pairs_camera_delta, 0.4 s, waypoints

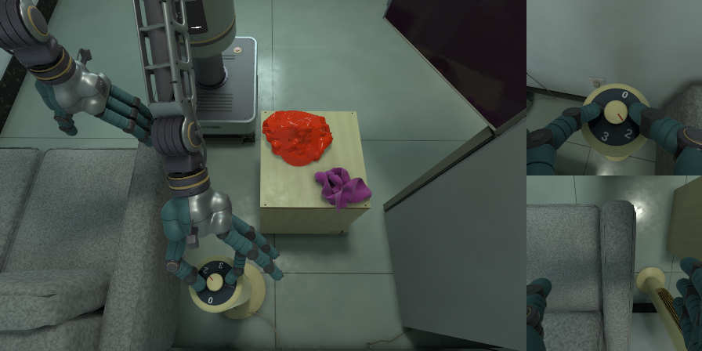R -449 -136 826, -1 39 92, 100 1 1, 202, tips 0 -119 232, 37 116 235, 0 116 235, -37 116 235. L -116 244 674, 15 92 35, -98 18 -6, 46, tips 0 39 231, 37 -146 220, 0 -35 234, -37 -151 217. Camera 1550, 1 -39 -92

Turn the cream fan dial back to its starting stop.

R: position x=+0 y=+0 z=+0 rotation rx=-0.1 ry=+0.0 rz=+0.0 | L: position x=+1 y=+0 z=-2 rotation rx=+0.8 ry=+7.4 rz=+20.4 grip=+1 thumb thumb_x=+0 thumb_y=+0 thumb_z=+1 index index_x=+0 index_y=-17 index_z=-14 middle middle_x=+0 middle_y=-1 middle_z=+1 ring ring_x=+0 ring_y=-12 ring_z=-9
